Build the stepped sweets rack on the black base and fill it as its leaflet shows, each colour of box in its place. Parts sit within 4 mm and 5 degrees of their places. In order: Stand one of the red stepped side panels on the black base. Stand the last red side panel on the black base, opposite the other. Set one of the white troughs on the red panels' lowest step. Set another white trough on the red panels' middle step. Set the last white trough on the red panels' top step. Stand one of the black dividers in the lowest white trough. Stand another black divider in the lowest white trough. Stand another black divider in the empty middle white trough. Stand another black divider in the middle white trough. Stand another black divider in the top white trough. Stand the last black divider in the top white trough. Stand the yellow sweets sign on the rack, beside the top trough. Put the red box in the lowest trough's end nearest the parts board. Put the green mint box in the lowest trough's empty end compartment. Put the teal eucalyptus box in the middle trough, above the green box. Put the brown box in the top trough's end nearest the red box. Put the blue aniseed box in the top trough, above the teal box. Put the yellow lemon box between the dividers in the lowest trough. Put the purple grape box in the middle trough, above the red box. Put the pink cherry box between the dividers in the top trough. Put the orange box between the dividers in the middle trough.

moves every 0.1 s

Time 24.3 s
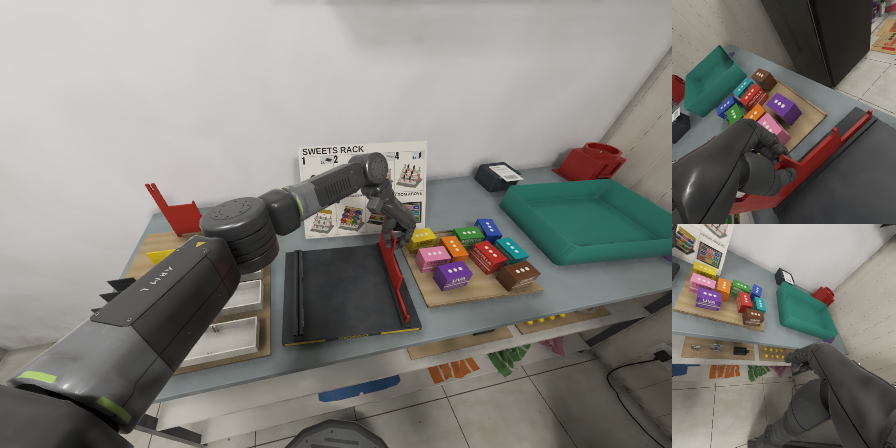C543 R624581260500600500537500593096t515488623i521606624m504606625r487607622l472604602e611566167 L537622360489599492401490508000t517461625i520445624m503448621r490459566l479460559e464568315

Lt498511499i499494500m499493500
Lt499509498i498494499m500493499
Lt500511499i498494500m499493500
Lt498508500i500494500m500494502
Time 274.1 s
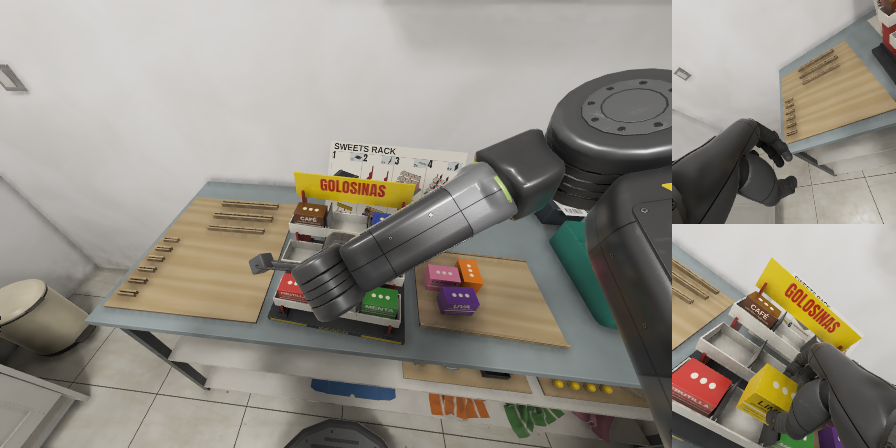C543 R501607327503598520517480596029t515515624i515573625m507545563r490542556l478542551e565526305 L386580279500600500522500402018t513471624i521438625m504438625r490460566l478461560e383569187

R501517500
R501506501
hold
hold
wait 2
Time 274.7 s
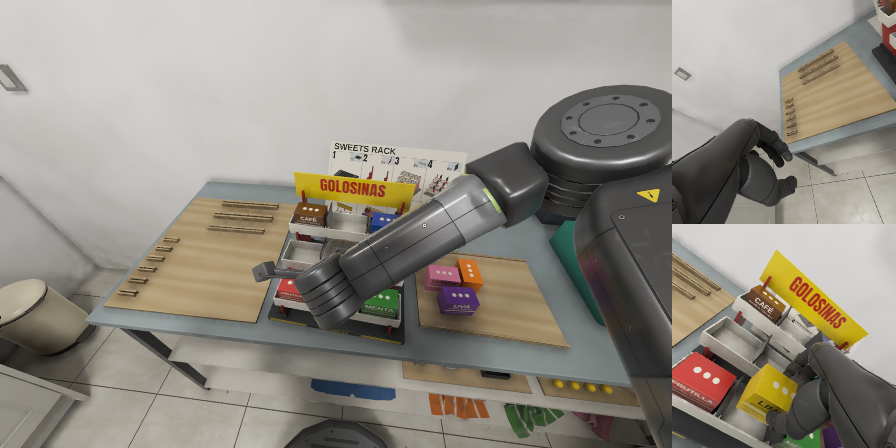C543 R501610327503598520517480596029t515515624i515573625m507545563r490542556l478542551e564530306 L386580279500600500522500402018t513471624i521438625m504438625r490460566l478461560e383569187

R501505500500501500500
R501512500500502499500
R501519501e495519506
R501523502e498528507
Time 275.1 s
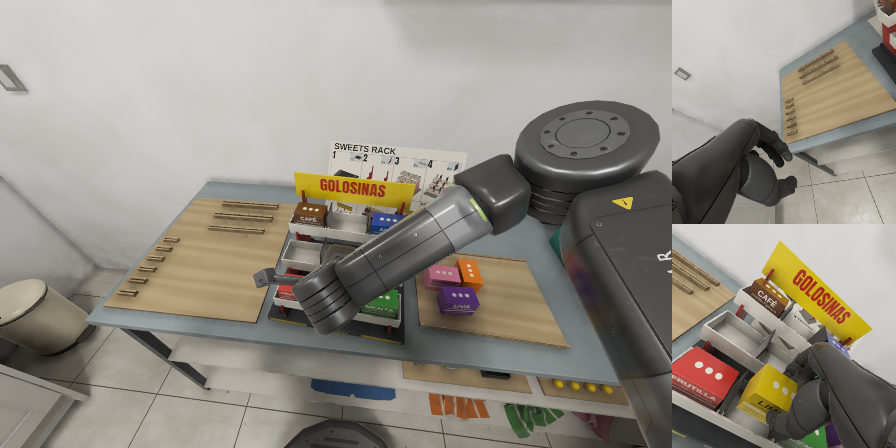C543 R501615327504598520518479596029t515515624i515573625m507545563r490542556l478542551e562533307 L386580279500600500522500402018t513471624i521438625m504438625r490460566l478461560e384569187

R502525502e502529507
R502524502e500528505
R502520502e504529504
R501517501e503522503
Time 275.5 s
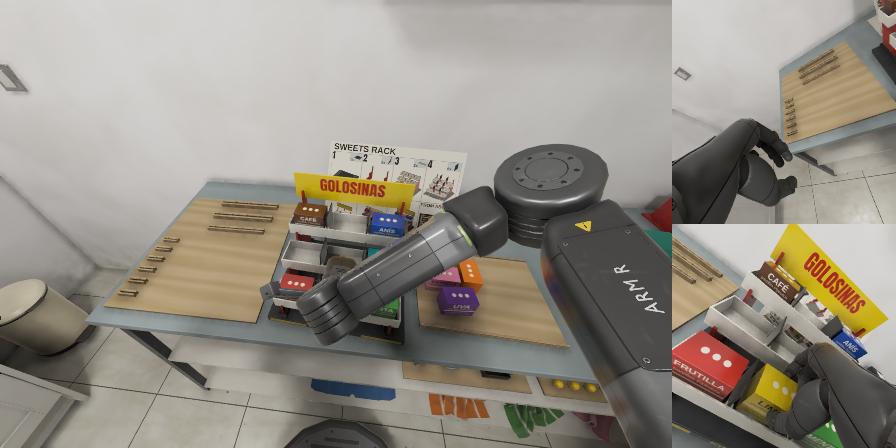C543 R501624327504598520518480596029t515515624i515573625m507545563r490542556l478542551e563545309 L386581279500600500522500402018t513471624i521438625m504438625r490460566l478461560e383569187

R501512501
R501509501
hold
hold
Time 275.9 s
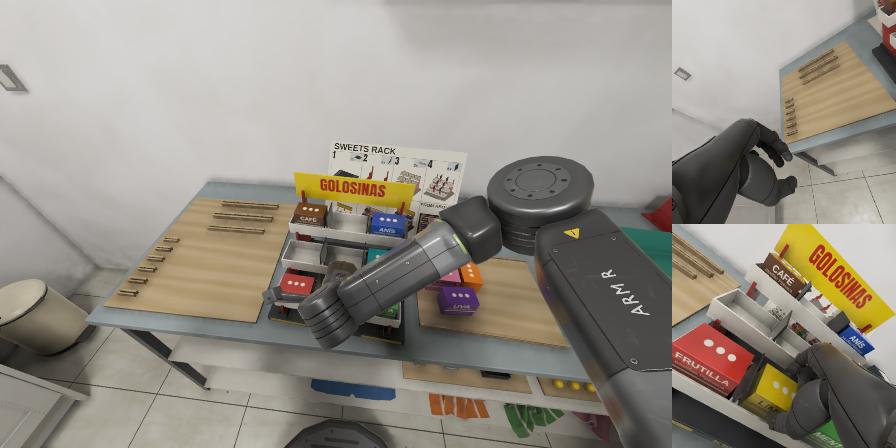C543 R501628328504598520518479596029t515515624i515573625m507545563r490542556l478542551e563549310 L386580279500600500522500402018t513471624i521438625m504438625r490460566l478461560e383569187

hold
R501501501t501512499i502488498
Rt499500500i500499500
R501500500t500499500i500501500
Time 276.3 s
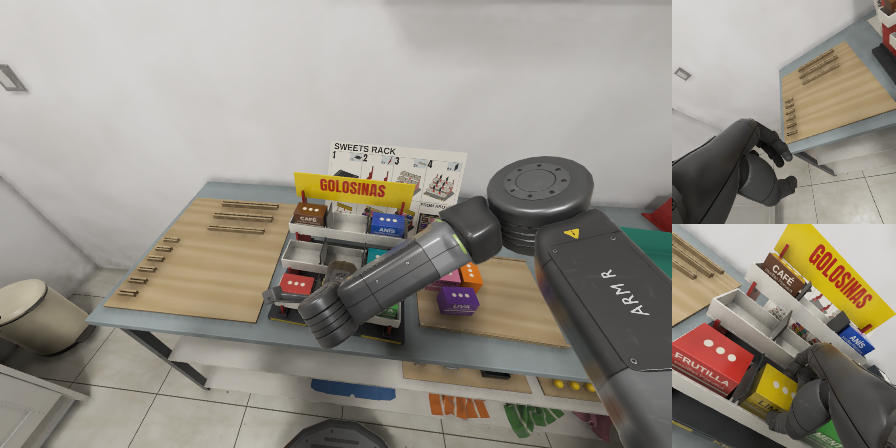C543 R501628328504598520518479596030t514514624i515575625m507545563r490542556l478542551e563549310 L386580279500600500522500402018t513471624i521438625m504438625r490460566l478461560e383569187

R501499499t500499500i500501500
R501495499t500497500i500501500
R501490499t500496500i500501500
R500482499t500496500i500505500m500499504r500499504l500498503
